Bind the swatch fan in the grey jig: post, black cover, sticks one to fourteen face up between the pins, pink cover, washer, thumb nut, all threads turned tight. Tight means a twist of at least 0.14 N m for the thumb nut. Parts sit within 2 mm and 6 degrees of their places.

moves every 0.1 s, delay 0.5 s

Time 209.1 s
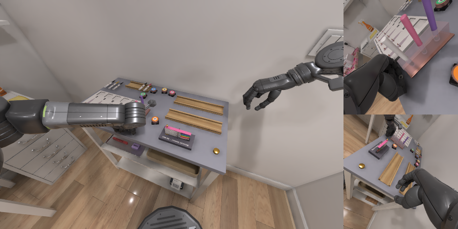C545 R583575336496600501407496537017t515530625i524563626m506563625r490540566l478539559e630544258 L450614335496600503580505440003t517467606i518442608m507457574r491460566l479461559e401547290 E492538

L499487499m500500497l500499498
L500483499m500500497r499499498l500499498
L502480499501501500500e501487499
L505475498500503500500
L511462498500507500500m500499499r500499498l500500499e502476497
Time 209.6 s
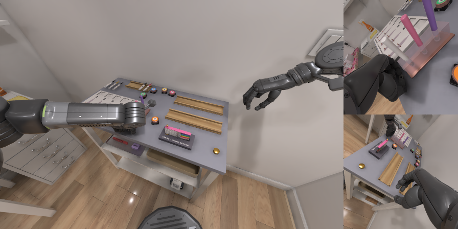C545 R583575336496600501407496537017t515530625i524563626m506563625r490540566l478539559e631544258 L450613335496600503580505440001t518466606i518443608m507457571r491460563l479461556e401546290 E492538

L518450497500511500500e505461494
L528451495500517500500e509459495
R499499498 L537462493500522500500e513470498
L545479492500528499500e513488503
L550492492500531499500e514495506
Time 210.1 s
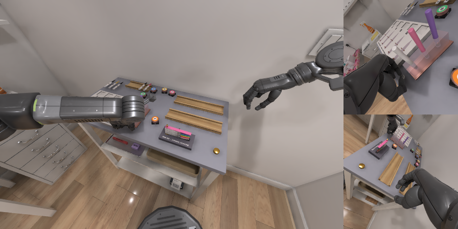C545 R583575336496600501407496537017t515530625i524563626m506563625r490540566l478539559e631544258 L451606335495600503579506439001t518466606i518443608m507457567r490459560l479459554e401542289 E492538

L553500492500533500500e517502510
L553503492500533500500e516508511
L552503491500532499500
L546505492500529499500
L534505494500522499500
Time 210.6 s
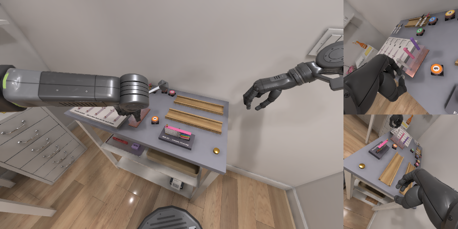C545 R583575336496600501407496537017t515530625i524563626m506563625r490540566l478539559e630544258 L465587333497600504558506419002t518466606i518443608m507456566r490459559l478459553e406528288 E492538

L521506496500514499500
L509503498
hold
hold
hold
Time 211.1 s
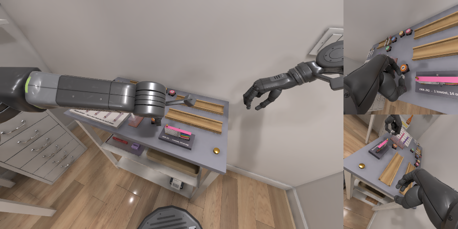C545 R583575336496600501407496537017t515530625i524563626m506563625r490540566l478539559e630544258 L489588329499600505510505401002t518466606i518443608m507456566r490459559l478459553e413530292 E492538

L499502498501500500500
L500505497
L500507497
L499506499
L499504499
L499504499
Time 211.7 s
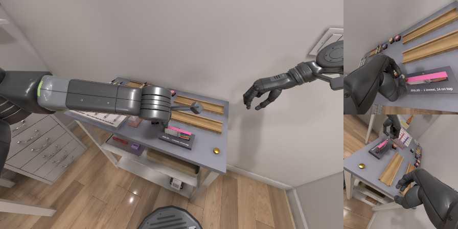C545 R583575336496600501407496537017t515530625i524563626m506563625r490540566l478539559e630544258 L495590328501600505498505400002t518466606i518443608m507456566r490459559l478459553e415532294 E492538

L499503499
L499504499
hold
hold
hold
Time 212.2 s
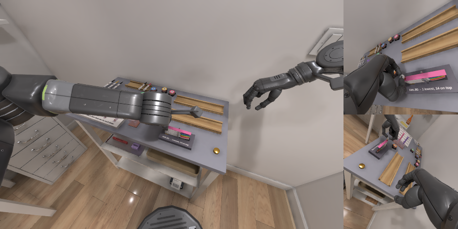C545 R583575336496600501407496537017t515530625i524563626m506563625r490540566l478539559e630544258 L495593327500600506498506400002t518466606i518443608m507456566r490459559l478459553e415534294 E492538

hold
Lt500499500i500501500
Lt500501500i500499500
Lt500502500i500498500
Lt500503500i500497500
Lt500505500i499493500m500501504r500501503l500500502
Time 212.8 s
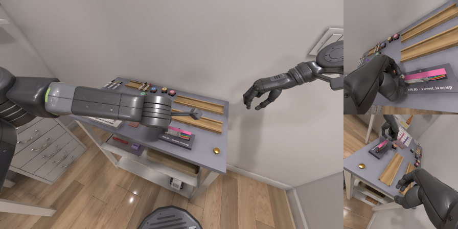C545 R583575336496600501407496537017t515530625i524563626m506563625r490540566l478539559e630544258 L495595327500600506498506400002t518466606i518443608m507456566r490459559l478459553e416535294 E492538

Lt500503500m500501505r500501504
Lm500500506r500501504
L499498499r500500504l500500502
L499493499r500500502
L499486499m499500501r500500502l500500502
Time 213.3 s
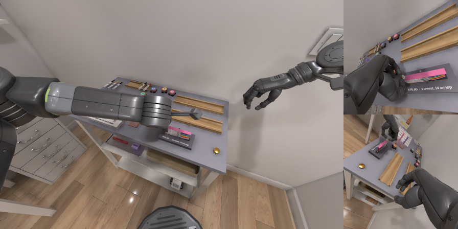C545 R583575336496600501407496537017t515530625i524563626m506563625r490540566l478539559e630544258 L495595327500600506498506400005t518468606i518441608m507456566r490459559l478459553e416535294 E492538

L499479499e502485496
L499476499m500500501r500500501e502485496
L500477499l501501502e501486496
L499481499
L499486499
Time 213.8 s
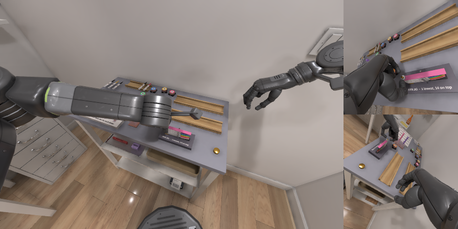C545 R583575336496600501407496537017t515530625i524563626m506563625r490540566l478539559e630544258 L495594327500600506498506400010t518471606i517435608m507456573r490460564l478460557e415535294 E492538

L499494499
hold
hold
hold
Lt500501502i500499502m500500501
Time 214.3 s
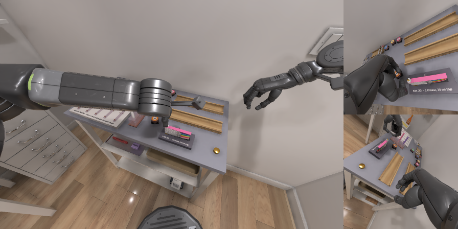C545 R583575336496600501407496537017t515530625i524563626m506563625r490540566l478539559e630544258 L495584328500600506498506400010t518471606i517435608m506456574r490460566l479460559e415529292 E492538

L499499498t500506509i499491511m499500509
Lt500518516i501477516m498487533
Lt499531515i503466512m499459547
Lt499531507i506472504m501446537
Lt499522500i506486499m502455515
Lt498510498i504495499m501475501
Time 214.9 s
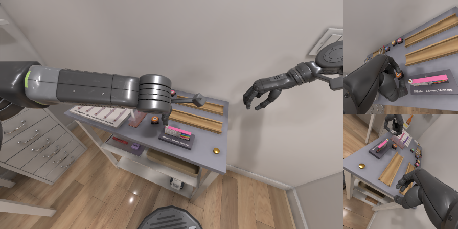C545 R583575336496600501407496537017t515530625i524563626m506563625r490540566l478539559e630544258 L495583328500600506498506400012t518472608i517434610m506456575r490460566l479461559e415528292 E492538

Lt498505499m500489499
Lt499502500
hold
L500499499500501500500t500492501i500503501m500504500
L505500497500504500500t500486501i500509501m500510500
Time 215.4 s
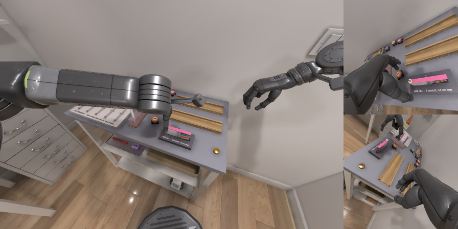C545 R583575336496600501407496537017t515530625i524563626m506563625r490540566l478539559e630544258 L495583328500600506498506400092t517508624i522396625m506405626r490460566l479461559e415528292 E492538

L511502494500509500500t500485501i500511501m500513500
L521504489499517500500t500487500i500512500m500513500
L530506486499523500500t500487500i500512500m500512500
L537507484499528500500t500487500i500512500m500512500
L539508483499529500500t500488500i500512500m500512500e514507507
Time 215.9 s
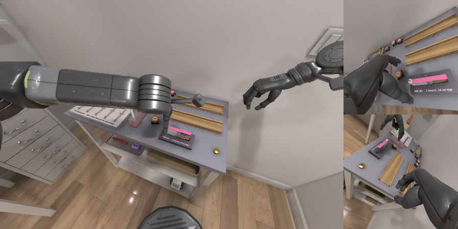C545 R583575336496600501407496537017t515530625i524563626m506563625r490540566l478539559e630544258 L495583328500600506497506400096t515507624i524396625m506397625r490460566l479461559e415528292 E492538

L539509482499530500500t500496500i500512500m500511500
L539509482499531500500t500498500i500505500m500505500
L539511482499531500500t500498500i500505500m500504500
L540513482499531500500t500497500
L540517483500530500500t500499500
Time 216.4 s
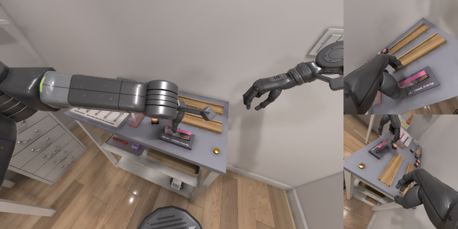C545 R583575336496600501407496537017t515530625i524563626m506563625r490540566l478539559e630544258 L508586322501600504465504406053t515486624i524417625m506418625r490460566l479461559e418531294 E492538

L540519483500530500500t500495499i500503499m500503499r500499498l500500498
L539521483500529501500t500499500i499500500m501500500r500500501l500501500
L536519484500527501500i500499500m500499500r500500501
L528516487500522500500l500500501e526528505
L518511491500516500500e518525503
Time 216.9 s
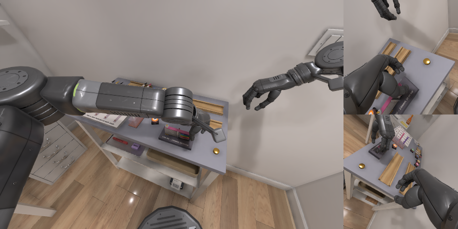C545 R583575336497600501407496537017t515530625i524563626m506563625r490540566l478539559e630544258 L527592314501600501424502435038t515480624i524427626m506427625r490460566l479461559e427537298 E492538

L508505495
L503500497
hold
hold
hold
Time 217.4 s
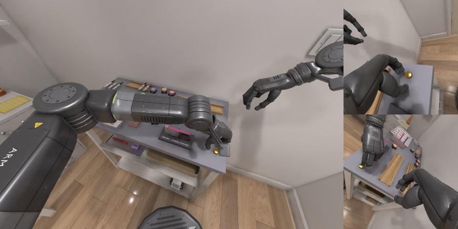C545 R583575336496600501407496537017t515530625i524563626m506563625r490540566l478539559e630544258 L544601306500600500403500474037t515479624i524427625m506427625r490460566l478461559e441550301 E492538

L502505501
L505510502
L505516501
L502516500e504516500
L500511499500501500500e502515500
L499504499t500497500i500502500m500502500
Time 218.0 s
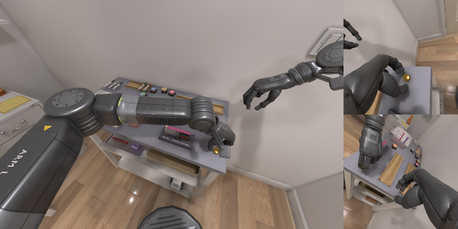C545 R583575336496600501407496537017t515530625i524563626m506563625r490540566l478539559e630544258 L545602306500600500403500476037t515479624i524427625m506427625r490460566l478461559e442551301 E492538

Lt500495500i500505500m500504500
Lt500495500
Lt500496500i500505500m500504500
Lt500496500i500505500m500504500
Lt500496500i500505500m500504500
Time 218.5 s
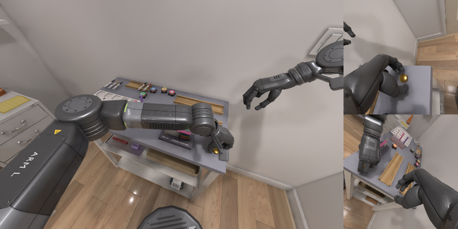C545 R583575336496600501407496537017t515530625i524563626m506563625r490540566l478539559e630544258 L547608306500600500403500477037t515479624i524427625m506427625r490460566l478461559e444556301 E492538

Lt500496500i500505500m500504500
Lt500501500i499500500m500504500
Li500499500m500504501
Lm500504501
Lt500495499i500503499m500500499
